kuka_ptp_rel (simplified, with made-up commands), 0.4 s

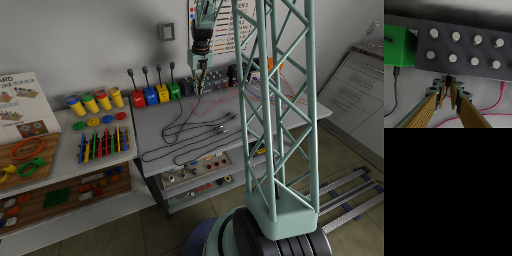R joints 12 36 100 0 41 -11, 807 -165 60, 5 -1 -100, -2 -100 1, 12. Torso joints 29. Base. Head -22 47. Camera 53 181 607, 63 -25 -74, -37 -93 0

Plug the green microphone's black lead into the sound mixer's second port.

PTP_REL {A1 -0.14, A2 0.75, A3 -1.65, A4 -0.03, A5 0.91, A6 0.16}
GRIP(0.0)
